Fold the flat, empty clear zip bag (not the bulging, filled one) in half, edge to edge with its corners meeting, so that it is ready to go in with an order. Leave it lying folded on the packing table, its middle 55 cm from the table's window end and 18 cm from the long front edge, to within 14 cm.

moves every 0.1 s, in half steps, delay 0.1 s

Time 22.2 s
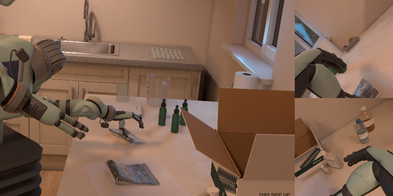C517 R464584476540544580576534444081t513490603i518589604m503590605e361584442 L499662664546586520421550465063t512499604i518422606m503424606e387639645

L507446443501500496500t500501500m500498500e514508500
L509454439501500496500e517504511
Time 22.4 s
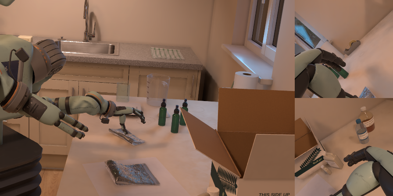C517 R464584476540544580576534444081t513490603i518589604m503590605e361584442 L500655659546586521421551465069t513501604i518420605m503420605e388640645

L508466452e520494531
L505476469500500497500e532432611
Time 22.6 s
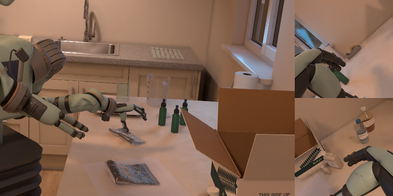C517 R464584476540544580576534444081t513490603i518589604m503590605e361584442 L501650652548585522422552465070t513502604i518420605m503419605e390640646

L501488484e529418617
Le514458549
